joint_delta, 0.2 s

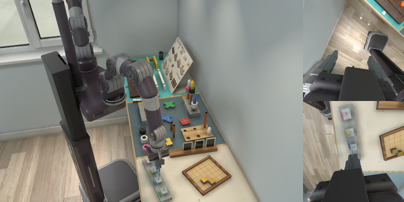R joints 85 37 29 100 0 15 -163, 92 -539 959, 0 1 -100, 98 -21 0, 4. L joints 72 18 12 111 0 39 -72, 172 527 1134, 0 0 -100, 0 -100 0, 94. Torso joints 853. Base. Camera -338 -1222 1978, 41 68 -61, 84 -54 -4

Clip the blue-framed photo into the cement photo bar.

R500513505492497486498501 L500500500500500499500500
